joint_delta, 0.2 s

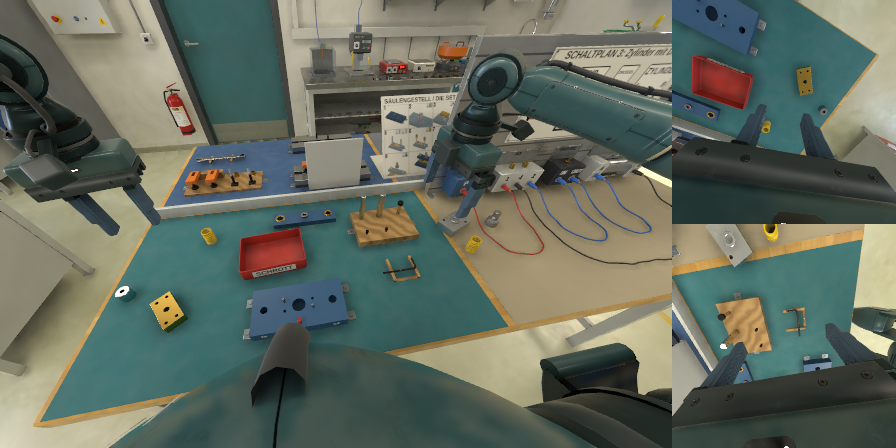R joints 97 62 -84 104 96 -100 129, 443 -304 233, 1 1 -100, -100 -8 -1, 110. L joints 128 56 -117 109 -69 89 -120, 421 265 267, 0 -1 -100, -22 98 0, 48. Torso joints 432. Base. Head -10 45. Camera 110 -14 520, 70 -12 -71, -17 -99 0

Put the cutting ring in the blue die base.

L460556472496438467485500 B500500500
